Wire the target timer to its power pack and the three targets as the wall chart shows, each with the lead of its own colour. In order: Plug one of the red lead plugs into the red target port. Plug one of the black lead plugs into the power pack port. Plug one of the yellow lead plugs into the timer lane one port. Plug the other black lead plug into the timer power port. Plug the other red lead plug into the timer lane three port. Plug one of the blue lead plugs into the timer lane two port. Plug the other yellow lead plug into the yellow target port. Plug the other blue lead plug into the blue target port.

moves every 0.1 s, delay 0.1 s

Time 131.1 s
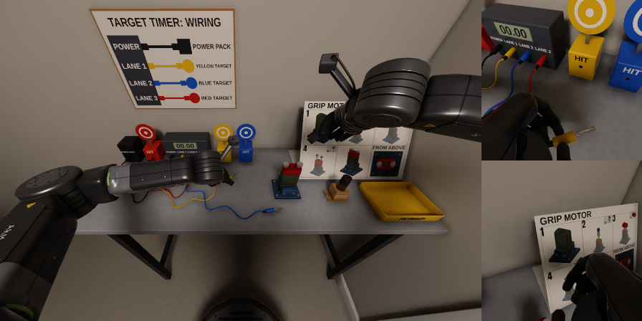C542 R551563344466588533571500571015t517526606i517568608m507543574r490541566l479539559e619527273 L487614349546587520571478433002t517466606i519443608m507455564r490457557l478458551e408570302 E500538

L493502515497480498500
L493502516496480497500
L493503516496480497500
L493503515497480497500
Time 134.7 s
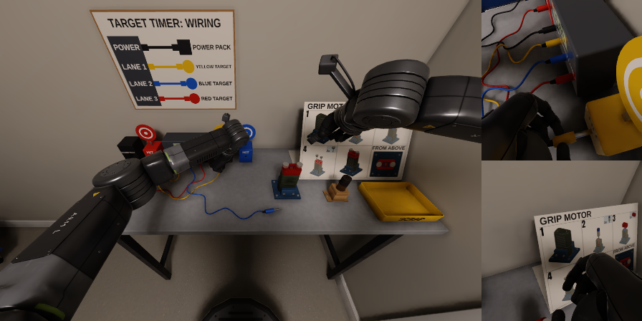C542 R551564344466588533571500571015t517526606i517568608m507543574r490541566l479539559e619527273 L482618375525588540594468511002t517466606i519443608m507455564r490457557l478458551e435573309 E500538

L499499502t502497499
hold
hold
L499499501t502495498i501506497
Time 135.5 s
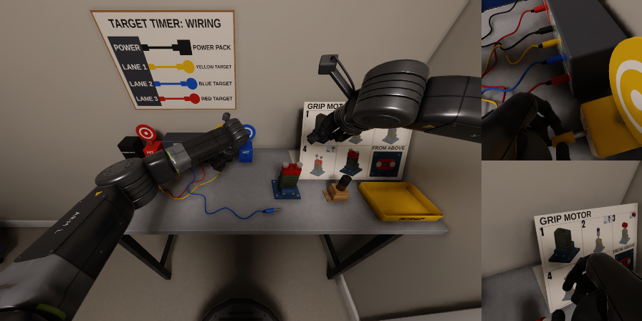C542 R551564344466588533571500571015t517526606i517568608m507543574r490541566l479539559e619527273 L482619377525588540594468511001t517465606i519443607m507455564r490457557l478458552e436572310 E500538

L499499508t504478487
L499498507
L499498508t504479487
L499498509
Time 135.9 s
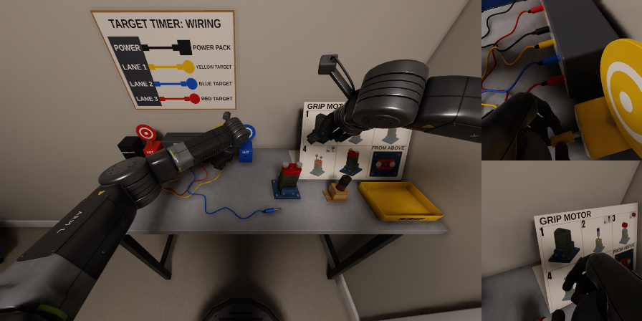C542 R551564344466588533571500571015t517526606i517568608m507543574r490541566l479539559e619527274 L482619380525588540594468511001t516464605i518442608m507455563r490458556l478458551e438572310 E500538

L499498511
L499498512
L499498510
hold
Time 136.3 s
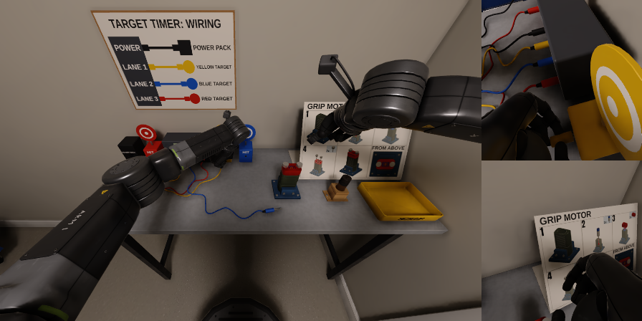C542 R551564344466588533571500571015t517526606i517568608m507543574r490541566l479539559e619527274 L482619382525588540594468511000t515464605i518442608m507455563r490458556l478458551e440571310 E500538

L499498504
Le501495501
hold
hold
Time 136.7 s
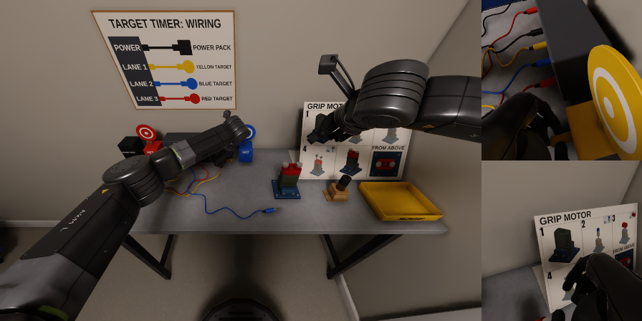C542 R551563344466588533571500571015t517526606i517568608m507543574r490541566l479539559e619527274 L482619382525588540594468511000t515464605i518442608m507455563r490458556l478458551e440571311 E500538

hold
L499498501t502489494i502512494
L499498499t500500499i500501500
L499498498t500501500i500499500
Lt500502500i500499500
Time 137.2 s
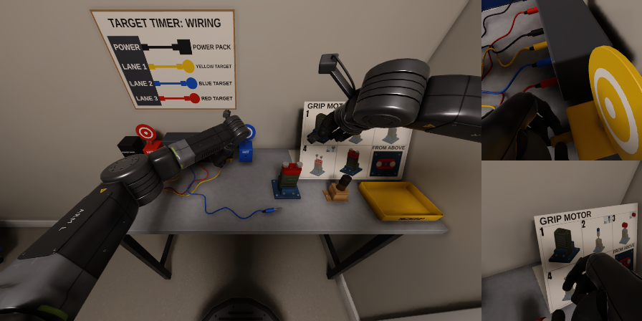C542 R551563344466588533571500571015t517526606i517568608m507543574r490541566l479539559e619527273 L482618382525588541594468511001t515465606i518442608m507455563r490458556l478458551e440570310 E500538

Lt500502500i500499500
Lt500503500i500498500
Lt501508500i499491499m500501504r500500503l501502502
Lt502506500i499490499m500502507r500501504l501503503
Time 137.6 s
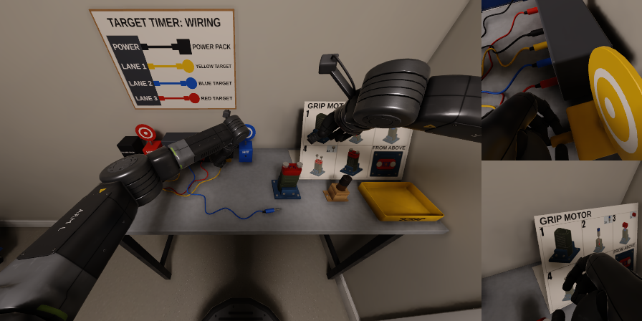C542 R551563344466588533571500571015t517526606i517568608m507543574r490541566l479539559e619527273 L482618381525588541594468511005t515467606i518439608m507455563r490458556l478458551e439570310 E500538

Li499495500m500501507r500503504l501501505
Lm499500506r500501505l500500504
L498500498t500501501r500501504l500500502
Lt500501501i500501500m500500503r500500504l500500502
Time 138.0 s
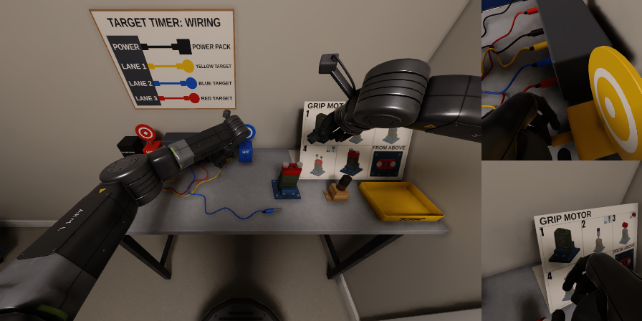C542 R551563344466588533571500571015t517526606i517568608m507543574r490541566l479539559e619527273 L482618381525588541594468511014t517473606i517431608m507457571r490460561l479460556e439570310 E500538

hold
Lr500500502l500500502
hold
L499496498
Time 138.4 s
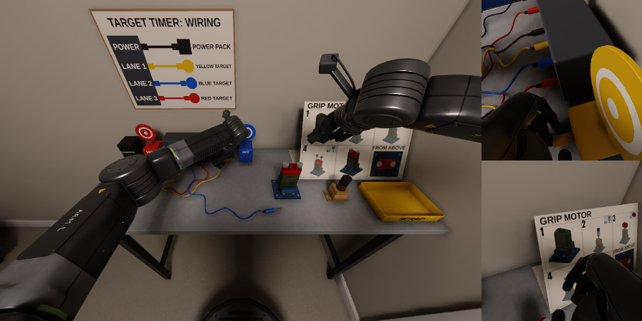C542 R551563344466588533571500571015t517526606i517568608m507543574r490541566l479539559e619527273 L482618381525588541594468511015t517474607i517432608m507457574r490460566l478461558e439570310 E500538

L499492497l501500501
L499487493500501500500
L499482487500503500500
L499479482501507501500
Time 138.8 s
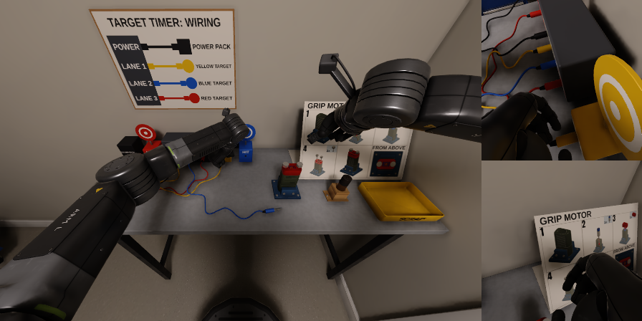C542 R551563344466588533571500571015t517526606i517568608m507543574r490541566l479539559e619527273 L482615379525588540594468510015t517474607i517432608m507457574r490460566l479461559e438570310 E500538

L498479478502512502500
L500484474502516502500
L502488473502519502500e473497495
L507493472503520502500e478496496
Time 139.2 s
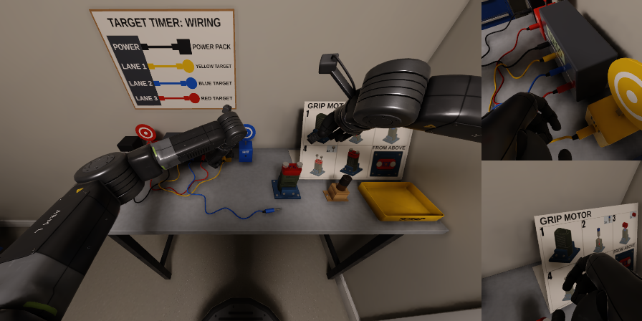C542 R551563344466588533571500571015t517526606i517568608m507543574r490541566l479539559e619527273 L483608369531588537595471489015t517474607i517432608m507457574r490460566l479461560e426568309 E500538

L511495473503520502500
L515498473503520502500
L516499474502520502500
L516500474502520503500
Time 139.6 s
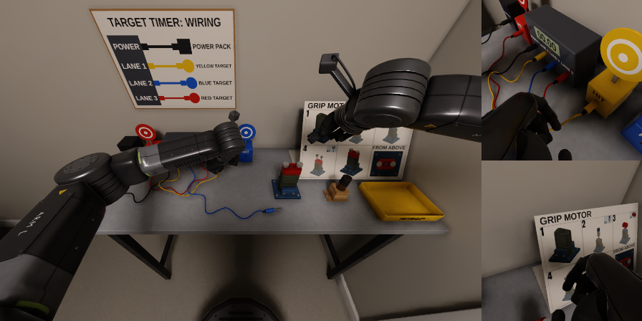C542 R551563344466588533571500571015t517526606i517568608m507543574r490541566l479539559e619527273 L488607359538587531589475463015t517474607i517432608m507457574r490460566l479461560e421567307 E500538

L516499474503520503500
L516499474503520502500
L516499474503520502500
L516499474503520502500e495496499
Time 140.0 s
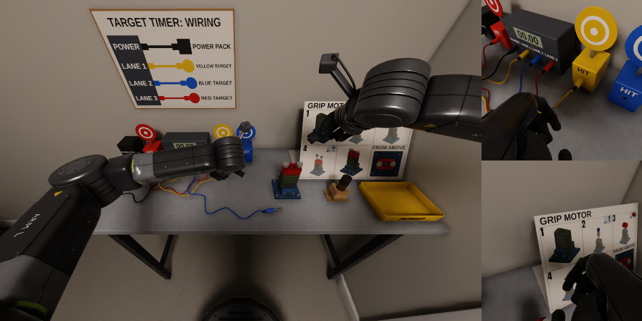C542 R551563344466588533571500571015t517526606i517568608m507543574r490541566l479539559e619527273 L495607350542587525578479441015t517474607i517432608m507457574r490460566l479461560e419568307 E500538

L516499474503520502500
L516499474503520502500
L516500474502520502500
L516502474503520502500
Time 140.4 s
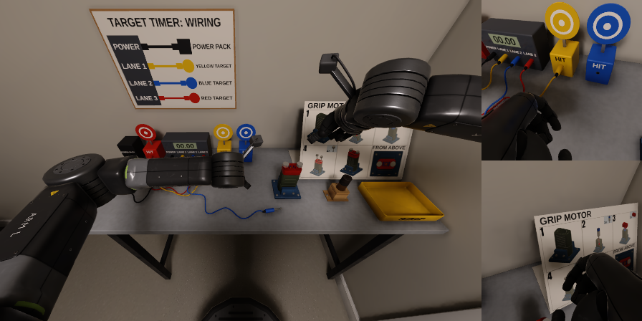C542 R551563344466588533571500571015t517526606i517568608m507543574r490541566l479539559e619527273 L502607338545588516557485419015t517474607i517432608m507457574r490460566l479461560e417567306 E500538

L516505475503520502500
L515508475503520503500
L515510476502520503500e500501500
L515511477503520502500e500501500
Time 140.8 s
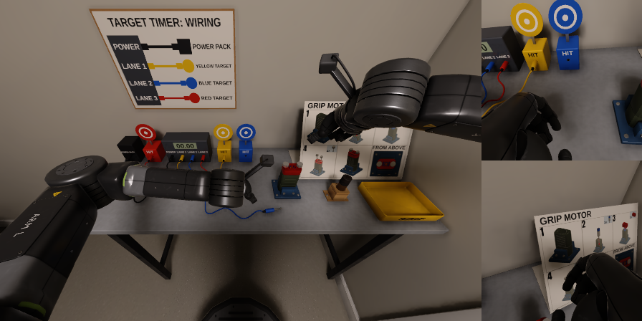C542 R551563344466588533571500571015t517526606i517568608m507543574r490541566l479539559e619527273 L508610329544589508537490407015t517474607i517432608m507457574r490460566l479461560e417568306 E500538

L514511478503519502500e500502500
L511509481502516501500e501504499
L508506486501511501500e501502500
L504503491501506500500
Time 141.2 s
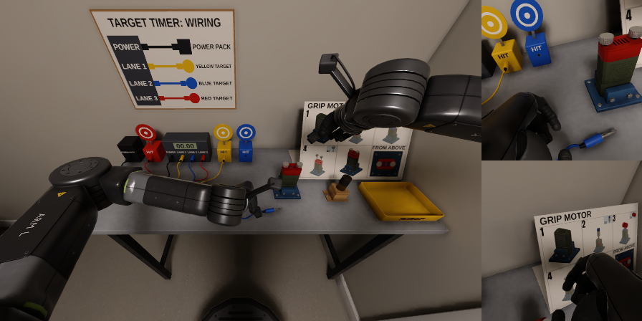C542 R551563344466588533571500571015t517526606i517568608m507543574r490541566l479539559e619527273 L514615321543590500512494401015t517474607i517432608m507457574r490460566l479461560e418569306 E500538

L502500496501503500500
hold
L499499499
hold
L499500499
L503502501500498500500
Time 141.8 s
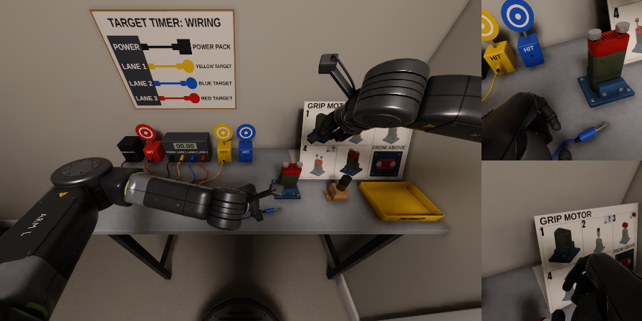C542 R551563344466588533571500571015t517526606i517568608m507543574r490541566l479539559e619527273 L514615320542591499509495401015t517474607i517432608m507457574r490460566l479461560e418569306 E500538

L507506502500497500500
L514512504500495500500
L518516505500493500500
L519517505500494500500
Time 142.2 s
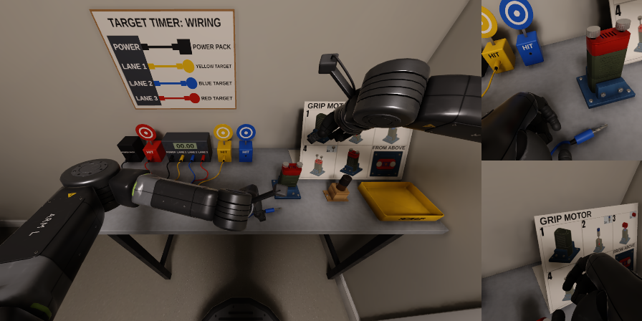C542 R551563344466588533571500571015t517526606i517568608m507543574r490541566l479539559e619527273 L519619321542591501514495401015t517474607i517432608m507457574r490460566l479461560e425573308 E500538

L515516504500495500500
L508515502e512508500
L502512500501498499500t501497500i501503500e505505499
L499509500t501495500i501505500
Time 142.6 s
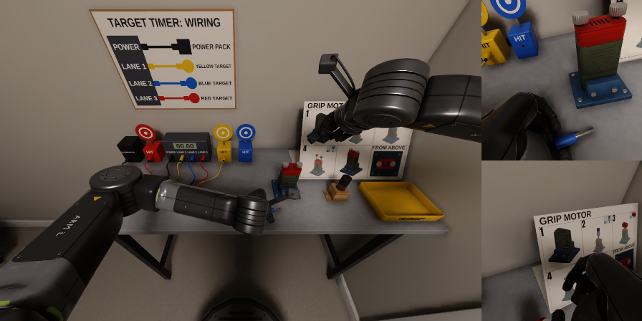C542 R551563344466588533571500571015t517526606i517568608m507543574r490541566l479539559e618527273 L524625323542591503520494402015t517474607i517432608m507457574r490460566l479461560e430576308 E500538

L499506499i501505500
Lt500497500i500505500
Li500505501
Lt500498500i500504501
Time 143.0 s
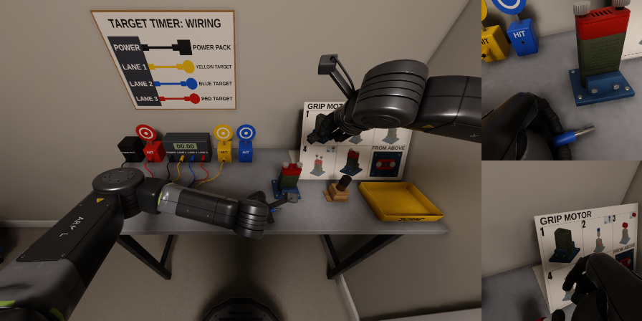C542 R551564344466588533571500571015t517526606i517568608m507543574r490541566l479539559e619527273 L524627324543590505521495402006t518469607i518439607m507457574r490460566l479461560e431578307 E500538

Lt500497500i500504501
Lt500497500i500505501
Lt500500499i500501500
Lt501496497i501504497m500500498r500500498l500500498
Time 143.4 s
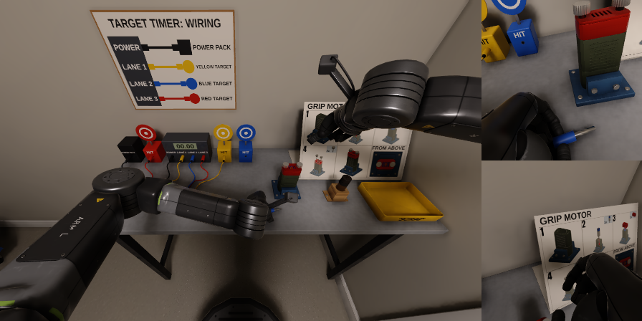C542 R551564344466588533571500571015t517526606i517568608m507543574r490541566l479539559e619527273 L524627324543590505521495402003t517467607i518442608m507457574r490460566l479461560e431578308 E500538

L500500498t501492495i501507495m500500497r500500497
L500496498i501507496m500500497r500500497l501500497
L499490500499499500500t501492497i502508497m500500497r500500497
L497483502499497500500t500495498i501506498m500500497r500500497l501500498
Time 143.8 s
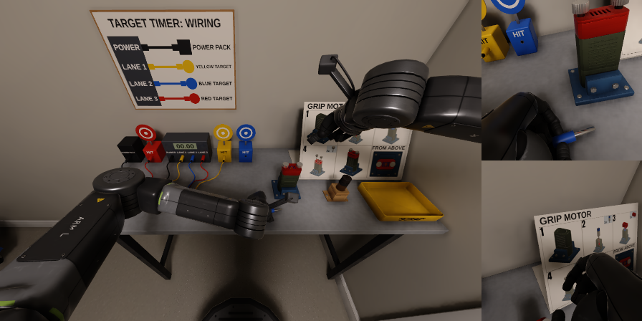C542 R551564344466588533571500571015t517526606i517568608m507543574r490541566l479539559e619527273 L524627323543590504521495402001t518466605i519443606m507457571r490460563l479461557e431578307 E500538

L495480507499492499500t500497499i500503499m500500497r500500497l500500498
L493480511498487498500m500500497r500500497l500500498
L491483515497484497500m500500497r500500497l500500498
L490485518496482496500i501504498m500500497r500499498l500499498e503495502
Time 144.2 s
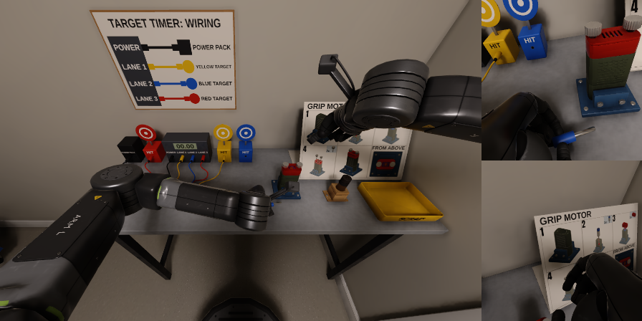C542 R551564344466588533571500571015t517526606i517568608m507543574r490541566l479539559e619527273 L523621326543590507530493405001t518466606i518442608m507457568r491460560l479461554e431575308 E500538

L489488520496481496500
L488490522497480497500m500499498r499499499l500499499
L488493522497480497500
L488494521496480497500
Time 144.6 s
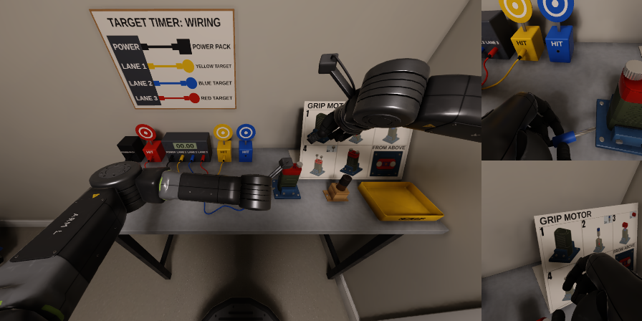C542 R551563344466588533571500571015t517526606i517568608m507543574r490541566l479539559e619527273 L518615335545588515556485418002t518466606i519442608m507456564r490459558l479459552e433574308 E500538

L488495521496480497500r500498499l500499499
L488496522497481497500e506499501
L488499522497481497500e506499501
L488500522497480497500e507501500
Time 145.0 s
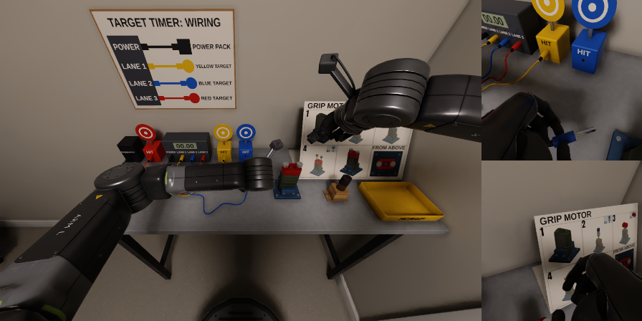C542 R551563344466588533571500571015t517526606i517568608m507543574r490541566l479539559e619527273 L514614345544587522575478437002t518466606i519442608m507456564r490458557l478458551e435575309 E500538

L488502522496480496500e509503500
L489503522496480496500e509503500
L489504522497481497500
L489503521497482497500
